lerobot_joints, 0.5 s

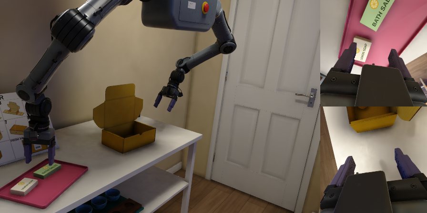R joints -11 55 -28 95 -53 -4 -2, 252 -278 162, 0 56 -83, 100 1 0, 90. L joints -31 55 -9 85 -43 -25 15, 180 512 98, 1 0 -100, -78 -63 0, 73. Torso joints 739. Base. Camera -756 1009 610, 60 -75 -26, -76 -64 9
{"right_j1.pos": -11.0, "right_j2.pos": 55.1, "right_j3.pos": -28.0, "right_j4.pos": 95.5, "right_j5.pos": -53.3, "right_j6.pos": -3.6, "right_j7.pos": -2.3, "right_grip.pos": 96, "left_j1.pos": -31.4, "left_j2.pos": 55.3, "left_j3.pos": -8.7, "left_j4.pos": 85.0, "left_j5.pos": -42.7, "left_j6.pos": -25.1, "left_j7.pos": 15.2, "left_grip.pos": 78, "t1.pos": 739.3, "forward.pos": 0.0, "left.pos": 0.0, "turn_left.pos": 0.0}

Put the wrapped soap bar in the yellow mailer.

{"right_j1.pos": -10.9, "right_j2.pos": 55.0, "right_j3.pos": -28.1, "right_j4.pos": 95.5, "right_j5.pos": -53.3, "right_j6.pos": -3.6, "right_j7.pos": -2.3, "right_grip.pos": 96, "left_j1.pos": -28.0, "left_j2.pos": 58.3, "left_j3.pos": -11.3, "left_j4.pos": 74.1, "left_j5.pos": -41.9, "left_j6.pos": -16.2, "left_j7.pos": 3.3, "left_grip.pos": 78, "t1.pos": 739.3, "forward.pos": 0.0, "left.pos": -0.1, "turn_left.pos": 0.0}
